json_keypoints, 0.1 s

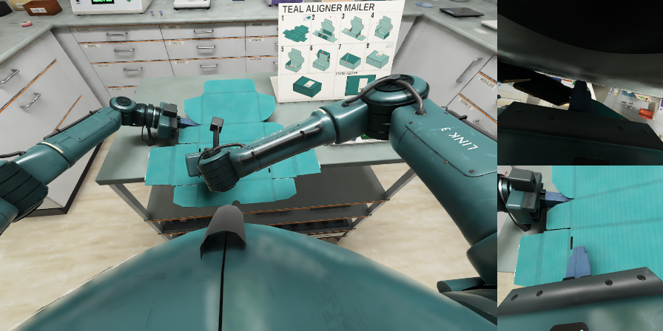R 473 77 906, 73 24 -64, 22 -97 -11, 0. L 607 106 899, 13 -89 -44, 99 14 0, 0. Base. Head -5 52. Camera 104 -6 1325, 61 -5 -79, -9 -100 0
{"right": {"points": [384.9, 47.7, 982.2, 470.6, 86.5, 907.0, 475.0, 67.1, 904.7]}, "left": {"points": [592.3, 213.1, 951.9, 617.3, 107.8, 899.3, 597.5, 105.0, 899.3]}, "base": [0.0, 0.0, 0.000], "head": [-0.089, 0.907]}

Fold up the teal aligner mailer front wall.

{"right": {"points": [383.2, 47.2, 966.2, 468.5, 86.5, 890.9, 473.0, 67.2, 888.6]}, "left": {"points": [592.2, 212.9, 952.5, 617.4, 107.5, 899.9, 597.1, 104.7, 899.9]}, "base": [0.1, 0.1, 0.000], "head": [-0.088, 0.906]}
